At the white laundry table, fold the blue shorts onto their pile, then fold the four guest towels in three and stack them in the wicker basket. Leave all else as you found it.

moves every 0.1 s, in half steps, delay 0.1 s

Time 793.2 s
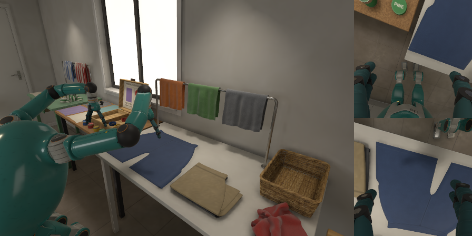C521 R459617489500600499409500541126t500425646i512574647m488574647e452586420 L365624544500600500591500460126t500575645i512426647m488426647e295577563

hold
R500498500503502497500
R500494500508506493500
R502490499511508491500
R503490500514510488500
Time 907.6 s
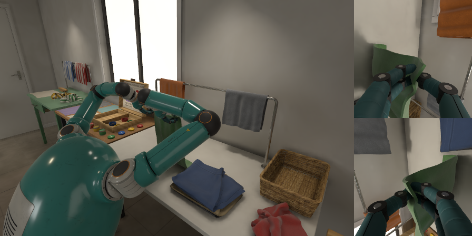C521 R497592482550564558458577452000t500492646i512504646m488504647e527567405 L463591513550564558542423549000t500507646i512498646m488497646e383570530

hold
hold
hold
hold
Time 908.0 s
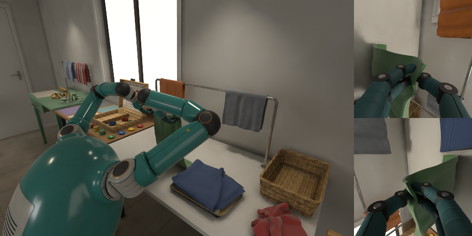C521 R497592482550564558458577452000t500492646i512504646m488504647e527567405 L463591513550564558542423549000t500507646i512498646m488497646e383570530

hold
hold
hold
hold
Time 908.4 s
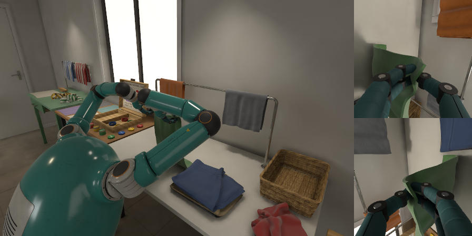C521 R497592482550564558458577452000t500492646i512504646m488504647e527567405 L463591513550564558542423549000t500507646i512498646m488497646e383570530

hold
hold
R503496503 L500496503
R509480513502500499500 L506480513502500499500
R515462524505500496500 L514464522505500496500
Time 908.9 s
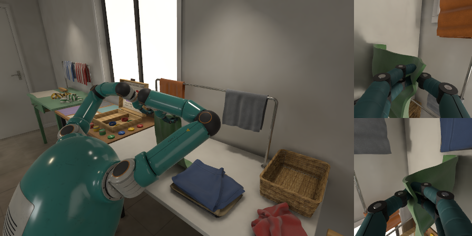C521 R497592482550564558458577452000t500492646i512504646m488504647e527567405 L463591513550564558542423549000t500507646i512498646m488497646e383570530

R518456527506500495500 L518456530508500493500
R519456528508500493500 L517454533508500493500
R519456531508500493500 L516456534508500493500e490490495
R519458534508500493500 L514460535508500493500
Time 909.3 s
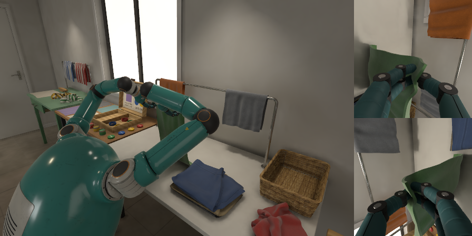C521 R501583488552560561461580455000t500492646i512504646m488504647e526565406 L467582519552560561539420545000t500507646i512498646m488497646e383568530

R517460535508500493500 L513462536508500493500
R517466535508500493500 L513466539508500493500
R517470535506500492500 L513470539508500493500
R516472537506500492500 L513474539508500493500
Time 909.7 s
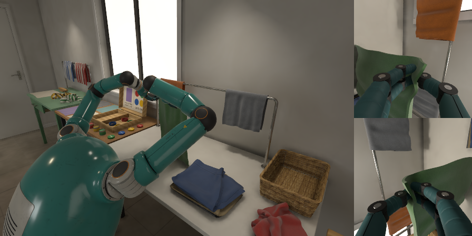C521 R505574496555554564464584459000t500492646i512504646m488504647e524564409 L470573527555554564535416541000t500507646i512498646m488497646e381567529

R514476544508500493500 L511476546508502493500
R513480549507500496500 L510480555506500495500
R513482552505500496500 L507482557505500496500
R512484548506500495500 L506486553505500496500
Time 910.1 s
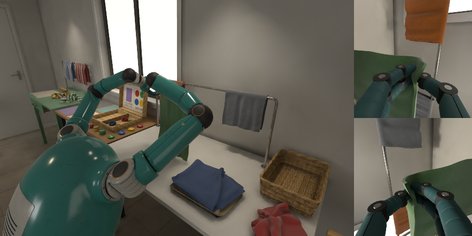C521 R508569506557549566468587463000t500492646i512504646m488504647e521564414 L473568537557548566532413537000t500507646i512498646m488497646e379569531

R507490533 L501490538505500496500
R503500516503500497500e494496505 L499500520503500497500
R497516500502500499500 L494518502
R491534487498500501500 L487536490498500501500
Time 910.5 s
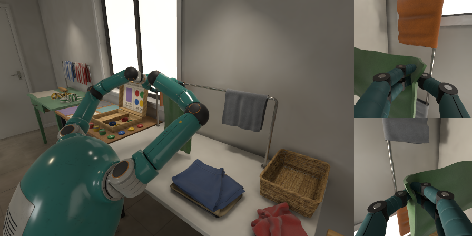C521 R510567514559545567471589465000t500493646i512504646m488504647e519564418 L474566546559545567530411534000t500507646i512498646m488497646e377571532

R487544482494500505500 L483542483495500504500
R485544479494500508500 L482544482492498507500
R483542475494502508500 L479542479492498507500
R482540473492502507500 L479540476492500507500e484500500
